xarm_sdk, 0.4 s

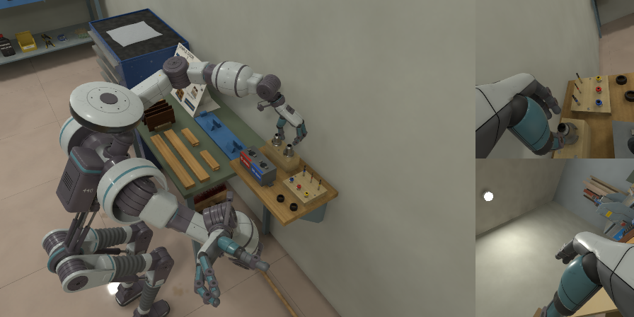R 109 -775 450, 2 -99 16, -97 2 23, 119, tips 21 -14 152, 30 130 154, 6 130 154. L 794 -280 166, 0 0 -100, -47 88 0, 38, tips 22 -29 153, 34 -87 155, 9 -87 154. Camera -142 -1095 1217, 45 57 -69, 78 -63 -1
right.set_servo_cartesian([109.2, -775.1, 450.5, 55.0, -73.9, 35.2])
right.set_gripper_position(850)
right.move_thumb(21.3, -13.7, 151.9)
right.move_index(29.9, 129.7, 153.5)
right.move_middle(5.7, 130.4, 154.5)
left.set_servo_cartesian([794.3, -280.5, 166.2, 179.7, -0.2, -151.7])
left.set_gripper_position(269)
left.move_thumb(21.7, -29.0, 153.2)
left.move_index(33.7, -86.8, 154.7)
left.move_middle(8.6, -87.3, 154.4)

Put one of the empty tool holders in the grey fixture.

right.set_servo_cartesian([109.2, -775.2, 450.4, 55.0, -73.9, 35.2])
right.move_thumb(21.2, -13.5, 151.9)
right.move_index(30.0, 129.5, 153.6)
right.move_middle(5.7, 130.2, 154.5)
left.set_servo_cartesian([796.6, -282.1, 151.9, 179.8, -0.2, -151.7])
left.set_gripper_position(271)
left.move_thumb(21.7, -28.6, 153.3)
left.move_index(33.6, -86.9, 153.9)
left.move_middle(8.6, -87.5, 154.5)
